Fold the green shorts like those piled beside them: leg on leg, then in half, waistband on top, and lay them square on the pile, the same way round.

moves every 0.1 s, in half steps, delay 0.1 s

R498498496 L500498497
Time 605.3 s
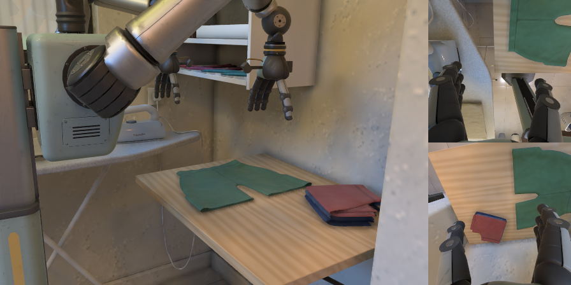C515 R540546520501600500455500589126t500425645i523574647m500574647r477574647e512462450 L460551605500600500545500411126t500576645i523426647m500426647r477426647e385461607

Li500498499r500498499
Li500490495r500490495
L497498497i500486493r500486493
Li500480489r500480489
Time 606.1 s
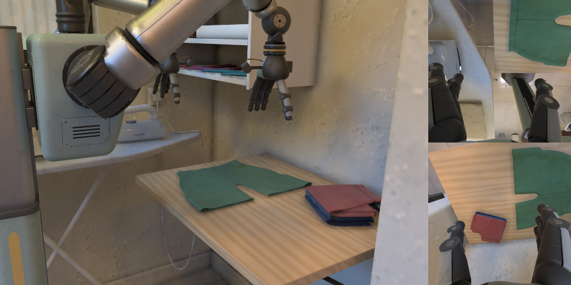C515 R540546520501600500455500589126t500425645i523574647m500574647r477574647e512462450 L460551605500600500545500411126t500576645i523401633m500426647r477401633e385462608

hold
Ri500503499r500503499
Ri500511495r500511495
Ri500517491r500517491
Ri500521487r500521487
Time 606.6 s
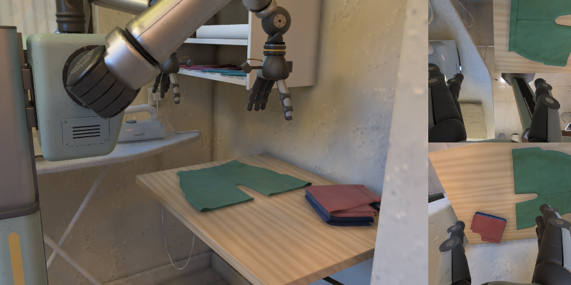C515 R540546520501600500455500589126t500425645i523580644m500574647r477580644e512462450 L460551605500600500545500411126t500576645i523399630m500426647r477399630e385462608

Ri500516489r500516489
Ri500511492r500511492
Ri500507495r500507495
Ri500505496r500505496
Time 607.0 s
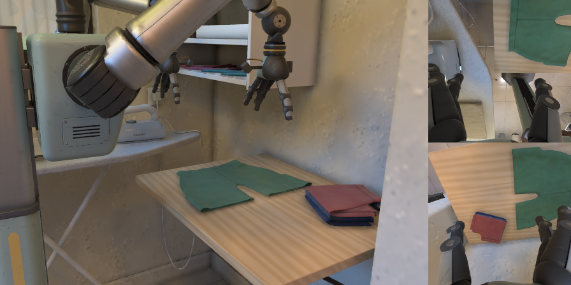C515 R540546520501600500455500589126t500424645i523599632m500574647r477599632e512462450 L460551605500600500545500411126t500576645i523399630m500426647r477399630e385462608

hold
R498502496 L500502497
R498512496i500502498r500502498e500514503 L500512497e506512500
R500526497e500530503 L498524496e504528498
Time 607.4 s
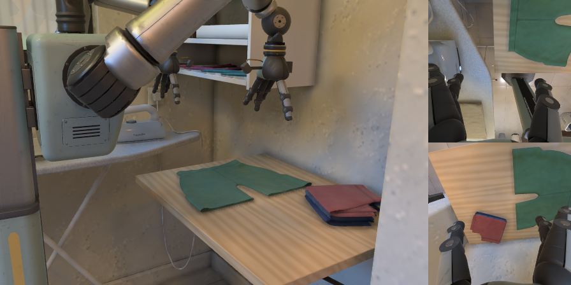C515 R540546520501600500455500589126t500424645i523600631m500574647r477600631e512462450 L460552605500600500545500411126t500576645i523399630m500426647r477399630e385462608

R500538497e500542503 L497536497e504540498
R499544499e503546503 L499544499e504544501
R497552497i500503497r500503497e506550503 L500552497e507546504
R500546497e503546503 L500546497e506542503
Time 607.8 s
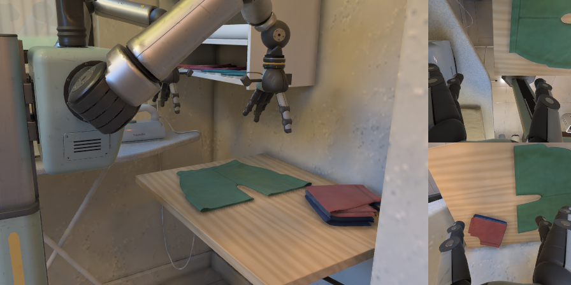C515 R540556520501600500455500589126t500424645i523601631m500574647r477601631e512470450 L460561605500600500545500411126t500576645i523399630m500426647r477399630e385470608

R500540497e500542503 L498540496e504540501
R498536496e500540503 L498536496e503540500
R497538497e501542501 L497538497e506540500
R497540497e501542501 L499538499e506540500
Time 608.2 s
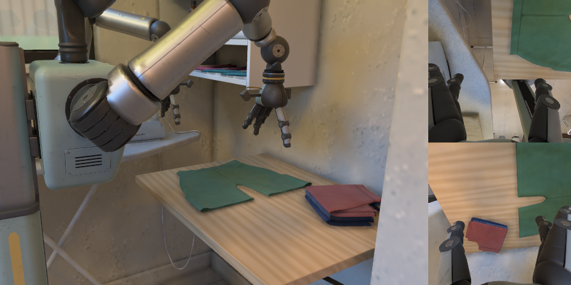C515 R540565520501600500455500589126t500424645i523601631m500574647r477601631e512479450 L460571605500600500545500411126t500576645i523399630m500426647r477399630e386479608

R500538497e500542503 L500536497e506538500
R500536497e500540503 L500536497e504538498
R498538496e500542503 L500536497e504538498
R498538496e500542503 L499538499e506540500
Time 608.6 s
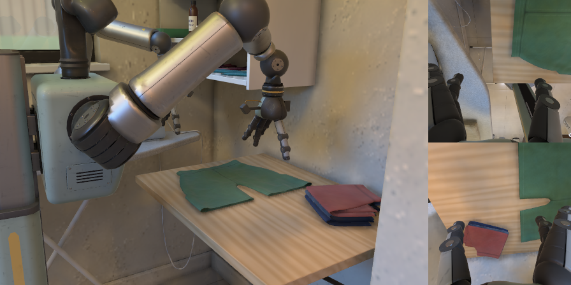C515 R540574520501600500455500589126t500424645i523601631m500574647r477601631e512488450 L460580605500600500545500411126t500576645i523399630m500426647r477399630e386488608

R500538497e500542503 L498538496e504540501
R499534499e499540504 L498534496e503538500
R499526499e496536504 L499524499e501534496
R499512499e496522504 L499512499e503520497
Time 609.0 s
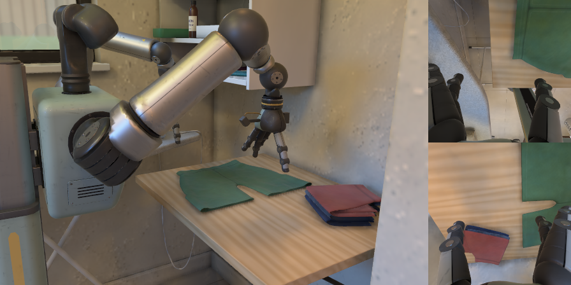C515 R540582520501600500455500589126t500424645i523601631m500574647r477601631e512497450 L460588605500600500545499411126t500576645i523399630m500426647r477399630e386496608

R498502496
hold
hold
hold
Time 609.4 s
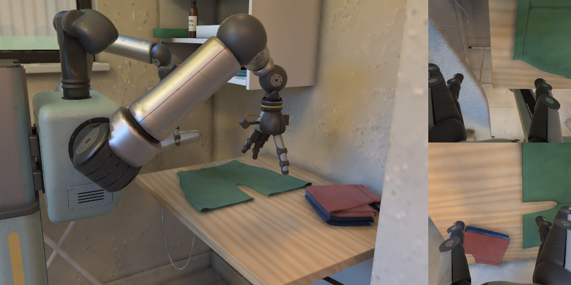C515 R540583520501600500455500589126t500424645i523601631m500574647r477601631e512499450 L460589605500600500545500411126t500576645i523399630m500426647r477399630e385499607

R500500500i500502498r500502498 L500500497
R503500508503498497500t500504500m500496500 L507502498503500497500t500496500m500504500
R508500515504498496500t500507500m500493500 L514506499504498493500t500493500m500507500
R511500521504498493500t500510500m500491500 L518508498505498491500t500490500m500510500
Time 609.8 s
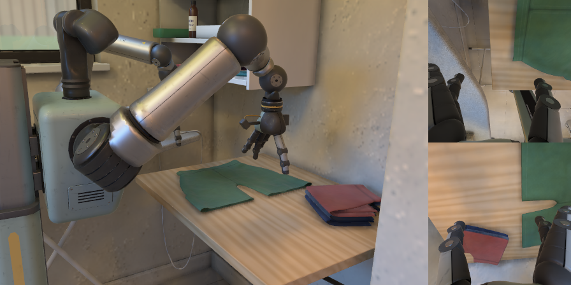C515 R541583522502600501454500589126t500427645i523600632m500571647r477600632e512499450 L461589605502600501545500411126t500573645i523399630m500429647r477399630e386499608

R511502526504496493500t500510500m500490500 L523510499505498491500t500490500m500510500
R514502532505494491500t500509500m500490500 L527512500507498490500t500491500m500510500
R517504535507496490500t500508499m500489499 L530514503507496487500t500492500m500511500
R518506536507496490500t500506499m500489499 L533514503508496486500t500494500m500511500
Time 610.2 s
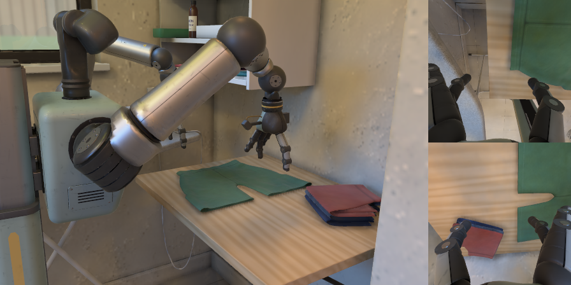C515 R544584528508600505451500587103t500438646i523600632m500559647r477600632e512500454 L467592605509599505547500412103t500562646i523399630m500441647r477399630e387500609

R519508539507494490500t500506500m500489500 L535514503508498488500t500494499m500511500
R521510542508494488500t500507500m500490500 L540516504508498488500t500494499m500511500
R523512543508494488500t500508500m500489500 L544518505508496486500t500493499m500511500
R523514543508494488500t500509500m500489500 L544518505508496486500t500492500m500511500
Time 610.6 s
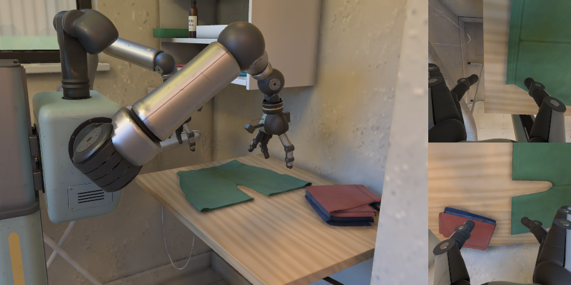C515 R549586538515598510448499585083t500445645i523600632m500545646r477600632e512502459 L475596607518598511549500413082t500555645i523399630m500455647r477399630e391501610

R523514543507494487500t500509500m500495500e497512533 L546516507509496487500t500491500m500505500
R524516544508494488500t500509500m500496500 L548516507509496487500t500491500m500504500
R523516546508496488500t500509500 L550514508507496487500t500491500
R526516546508496488500t500508499 L550514511505498488500t500491500e539518508
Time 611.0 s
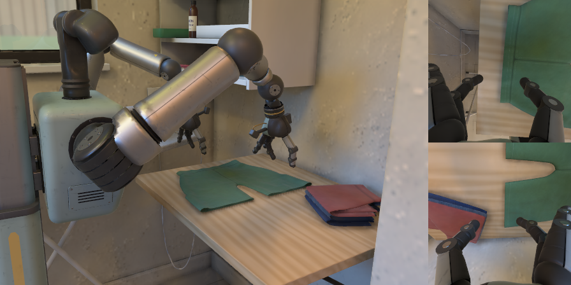C515 R554589548523596515445500583066t500455645i523600632m500538646r477600632e512505466 L486600609527595517552501415066t500546645i523399630m500462647r477399630e398502610

R526518546508494488500i500502498m500487498r500502498 L551516512507498490500t500495500i500500499m500513498r500500499e540532518
R524520544508494488500t500500499i500503497m500499500r500503497 L551516512507496490500t500500499i500499499m500501500r500499499e543528515
R524522541508496491500t500502500 L551514512507496490500t500498500m500498500e541526511
R524524541508496491500 L551512512505498491500e544530511
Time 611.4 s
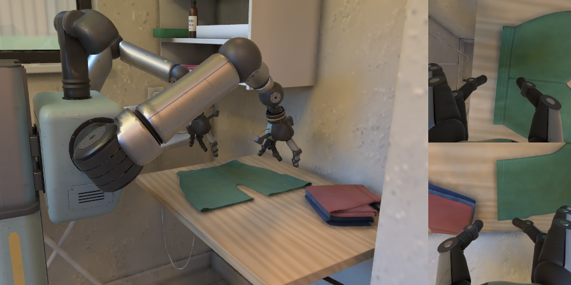C515 R560594559530593521441500581055t500460644i523599632m500532646r477599632e512510473 L498603612533592521554500416055t500541645i523400632m500468646r477400632e406506613

R524528539507496493500i500503498r500503498 L549514512504498493500i500497497r500497497e544524505
R523528537505496491500 L549512512505498491500i500497497r500497497e544514497
R521530533505496491500i500503497m500501500r500503497 L549512512505498494500t500499500e544514494
R520530532507496493500 L546508512505498494500e541522500
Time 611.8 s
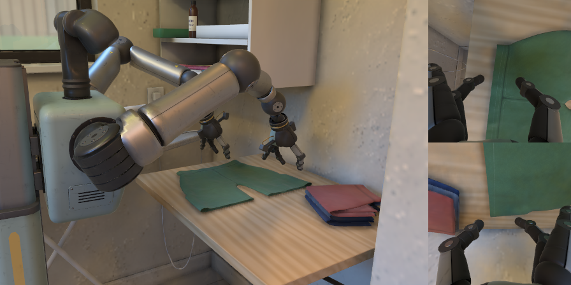C515 R566600568534590526439500579056t500461645i523601631m500536646r477601631e512517480 L509607615538589525556500417057t500539645i523400631m500464647r477400631e415511614

R520528529505496494500e509546522 L543508512504498496500e536530506
R517526526505498494500 L537508513503498497500e531524502
R515526522504498496500 L534506510501498496500
R513520518504498496500 L530502506501498496500
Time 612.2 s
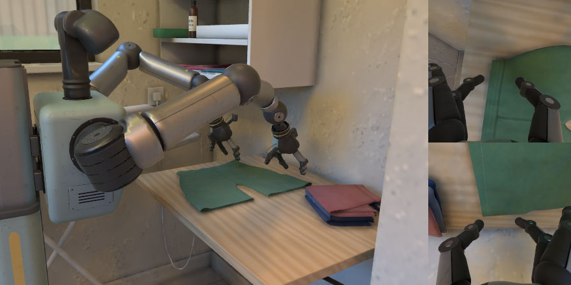C515 R570607575537588530438500578057t500462645i523603629m500536646r477603629e514525484 L518609618540588528557500418057t500538645i523400631m500464647r477400631e422515614

R509514514 L523502505503498497500
R505508507 L513500504
R500502500501500499500
hold
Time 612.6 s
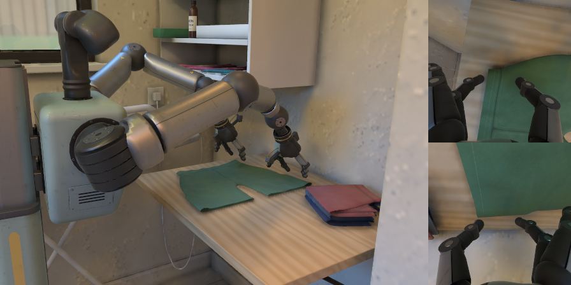C515 R572610578538587531437500578057t500462645i523603629m500536646r477603629e513529488 L523610620541587529558500418057t500538645i523400631m500464647r477400631e426516612

hold
L500498497
hold
L500498497
R498496496 L498496496
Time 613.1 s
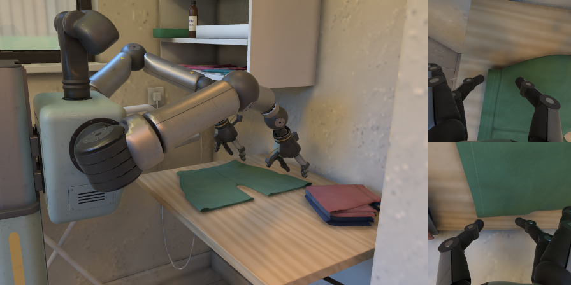C515 R572610577539587532437500578057t500462645i523603629m500536646r477603629e513529487 L523610620541587529558500418057t500538645i523400631m500464647r477400631e426516612

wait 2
R498498496
hold
R500500497 L501500496
R501504499501498501500 L505502494501502501500
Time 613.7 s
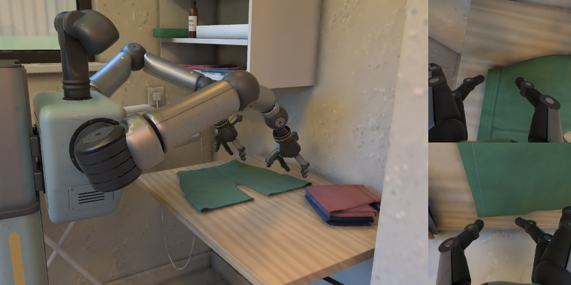C515 R572609577539587532437500578057t500462645i523603629m500536646r477603629e513529487 L523609620541587529558500418057t500538645i523400631m500464647r477400631e426516612

R501508501503498503500 L508506491501504501500
R503508500502498504500 L509508490503504503500
R503508500502498504500 L509508490503504503500
R501508501503498503500 L509506490501504501500
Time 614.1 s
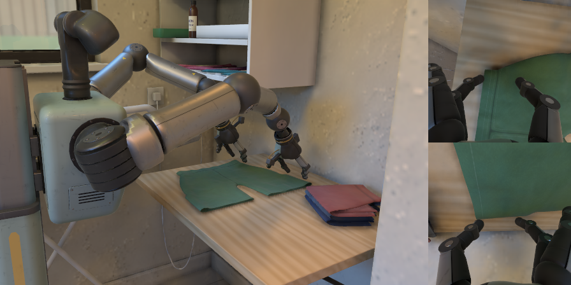C515 R573611578537587533436498577057t500462645i523603629m500536646r477603629e514531487 L524611618540587529556502417057t500538645i523400631m500464647r477400631e429516611

R500506500 L507506493
R499504499 L501506496
R499504499 L500504497
R500504497 L499504499
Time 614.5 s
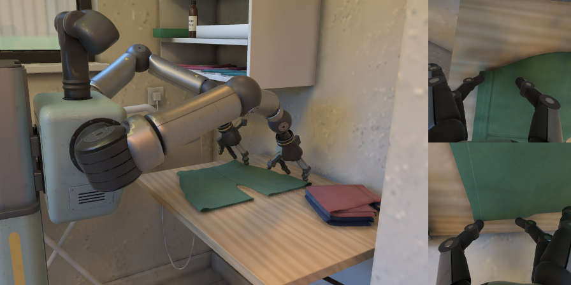C515 R573613578535587534435496576057t500462645i523603629m500536646r477603629e515532487 L526613617540587529555503416057t500538645i523400631m500464647r477400631e431517611

R498504496 L499504499
R498504496 L499504499
R497506497 L500504497
R500504497 L500504497
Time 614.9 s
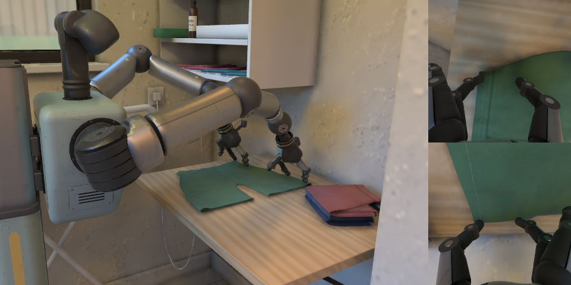C515 R573614579535587534435496576057t500462645i523603629m500536646r477603629e515533487 L526614617540587529555502416057t500538645i523400631m500464647r477400631e431518611

R500504497 L499506499
R498504496 L499506499
R497504497 L497504497
R500504497 L498504496
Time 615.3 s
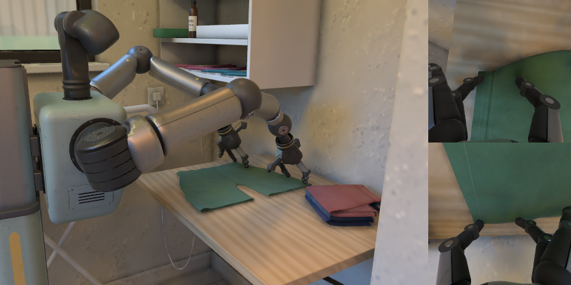C515 R573616579535587534435496576057t500462645i523603629m500536646r477603629e515534487 L526616617540587529555502416057t500538645i523400631m500464647r477400631e432518611

R500504497 L500504497
R498506496 L500506497
R498506496 L499504499
R497506497 L499504499
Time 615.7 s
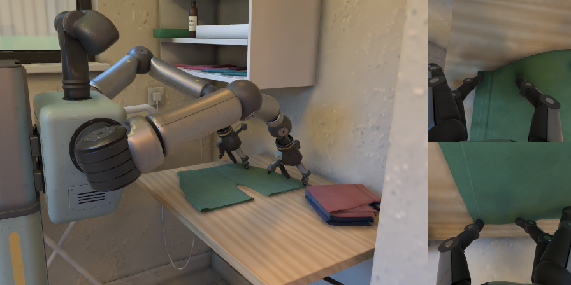C515 R573617579535587534435496576057t500462645i523603629m500536646r477603629e515535487 L526618617540587529555502416057t500538645i523400631m500464647r477400631e432519611

L500504497
R497506497500498503500 L500506497501500501500
L499506499
hold
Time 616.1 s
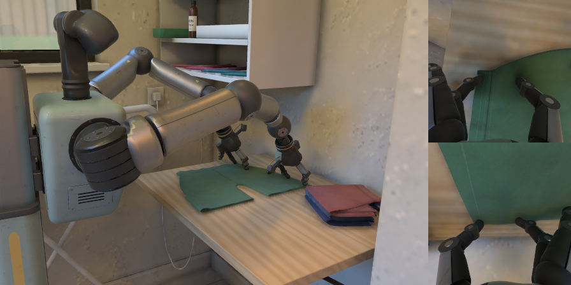C515 R573617579536587534435497576057t500462645i523603629m500536646r477603629e515535488 L526618617540587529555502416056t500538645i523400631m500464647r477400631e433519611

hold
Rt500501501
hold
hold
L499506499501502501500
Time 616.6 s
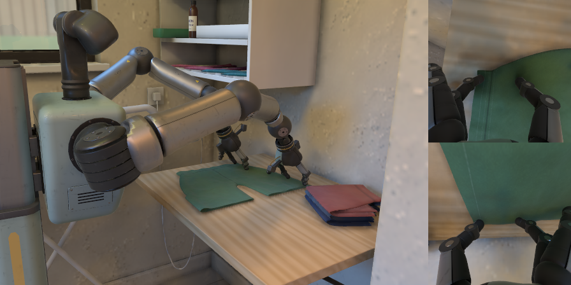C515 R573617578535587534435497576056t500462645i523603629m500536646r477603629e515535488 L526618617541587529555502416056t500538645i523400631m500464647r477400631e433519611

R499508499499502501500 L499506499500502500500
R499508499497504500500 L497506500499502501500
R499506499497504500500 L497504500499502501500t500501501
R497506497497504500500 L497504500497502500500
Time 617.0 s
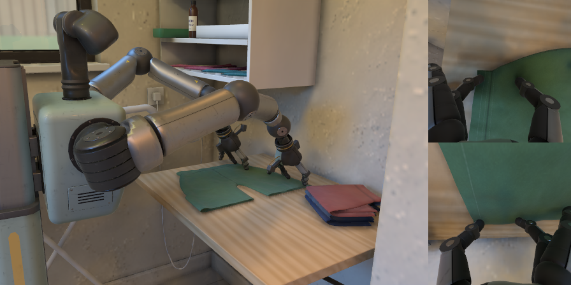C515 R573617579537587532436499577056t500462645i523603629m500536646r477603629e514535489 L526618617542587527553501416056t500538645i523400631m500464647r477400631e432520612

L497504497497502500500
R497504497500502500500t500499500 L497504497t500501500
L499504499501502501500
R497506497 Lm500499500
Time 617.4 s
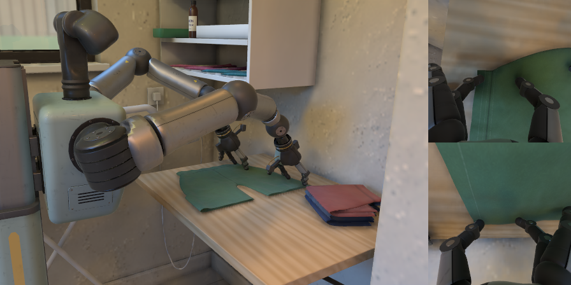C515 R573617579538587530438500578056t500462645i523603629m500536646r477603629e513535491 L526618617542587525553499415056t500538645i523400631m500464646r477400631e430520613

R497506497499500501500
hold
Rm500501501
Lm500499501
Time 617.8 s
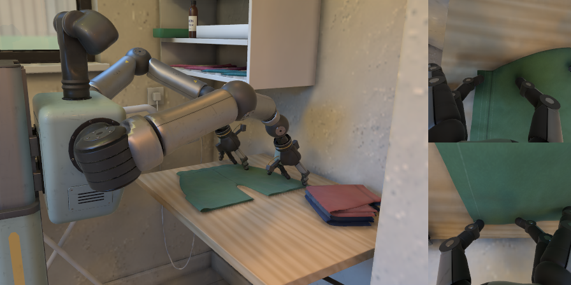C515 R573617579538588530438501578056t500462645i523603629m500536646r477603629e513536491 L526618617543587525552499415057t500538645i523400631m500464646r477400631e430520613

hold
hold
Rm500500501 Li500498498m500500501r500498498
Rt500504500m500496500 L498506496t500496500m500504500
R497506500t500505500m500495500 L501506493t500495500m500505500
